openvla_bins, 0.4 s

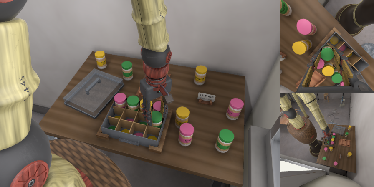R 56 79 853, 4 69 72, -89 36 -28, 47. Base. Camera 766, -4 -69 -72

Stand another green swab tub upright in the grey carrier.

128 129 128 128 128 128 119 128 128 128
